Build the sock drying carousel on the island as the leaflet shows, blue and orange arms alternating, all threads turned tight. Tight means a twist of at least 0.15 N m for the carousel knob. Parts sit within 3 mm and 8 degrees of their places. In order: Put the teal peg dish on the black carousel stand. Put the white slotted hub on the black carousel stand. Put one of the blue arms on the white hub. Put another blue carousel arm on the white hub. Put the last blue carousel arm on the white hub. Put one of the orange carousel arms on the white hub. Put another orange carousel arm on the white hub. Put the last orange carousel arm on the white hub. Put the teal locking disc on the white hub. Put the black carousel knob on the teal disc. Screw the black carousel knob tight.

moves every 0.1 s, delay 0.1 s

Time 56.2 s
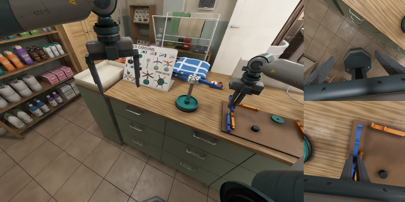C543 R616622366500600500592501461011e655559289 L469572339500600500595500531128e394518299

R463427521499487499500e477469543
R458427523499488499500e473465546
R456428523500488500500e470461545
R452433525500488500500e465460546
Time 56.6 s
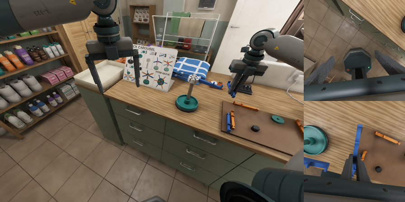C543 R607600372500600500597500474011e650551300 L468572339500600500595500531128e395518299

R446442529500487500500e460460547
R438457534500487500500e453463550
R432472538501487500500e448468551
R427485540501488500500e444475551
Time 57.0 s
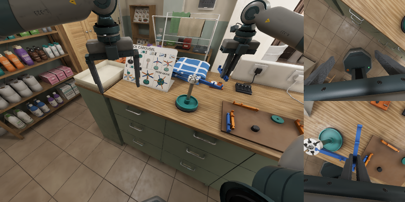C543 R591581381500600499599500488011e638539315 L469572339500600500595500531128e395518299

R426493541501488500500e442480548
R429501539501489500500e441485545
R435509536501490500500
R453518525501493500500
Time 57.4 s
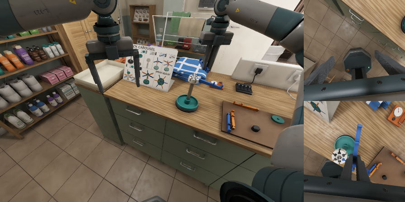C543 R569578393500600499600500501011e621531329 L469572339500600500595500531128e395517299

R472524514
R489520505
R497512501501499501500
hold
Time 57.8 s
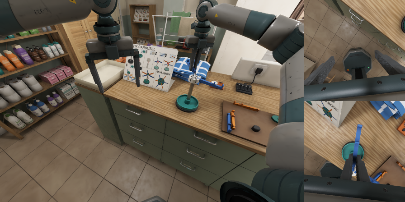C543 R557584400501600500600499507011e612531336 L469572339500600500595500531128e395517298

hold
hold
hold
R499500498
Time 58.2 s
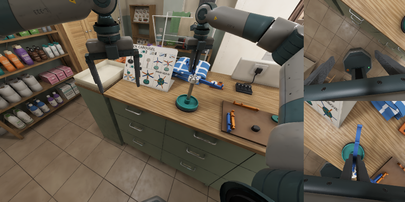C543 R557585400500600500600500507011e612532336 L469572339500600500595500531128e395517299

R500502497
R500504497
R499505497
R499504498
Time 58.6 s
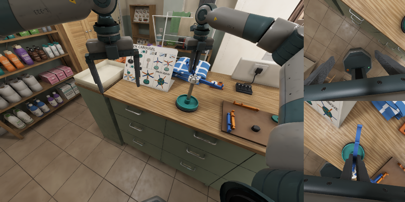C543 R557586400500600500600500508011e612533336 L469572339500600500595500531128e395517299

hold
hold
hold
hold
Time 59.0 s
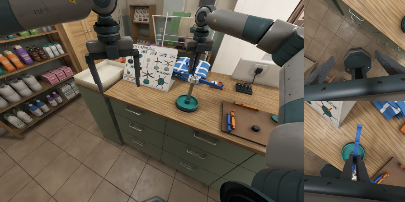C543 R557587400500600500600500508011e612533336 L469572339500600500595500531128e395517299

R499502499
R499506498
R500510498
R500511498
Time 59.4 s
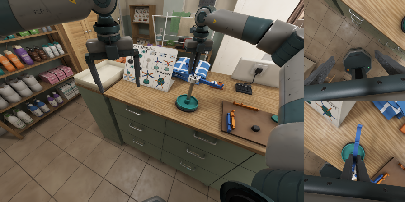C543 R557588400500600500600500508011e612534336 L469572339500600500595500531128e395517299

R500508498
hold
hold
R499500499
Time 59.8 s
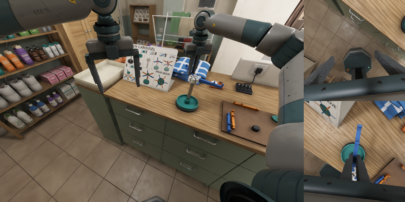C543 R557591400500600500600500507011e613535336 L469572339500600500595500531128e395517299

hold
hold
R499500499500500500514
hold
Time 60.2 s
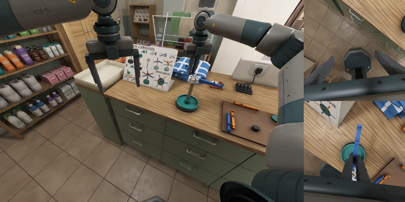C543 R557591400500600500600500508013e613535336 L469572339500600500595500531128e395517299

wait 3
R500498498
hold
hold
R501486498
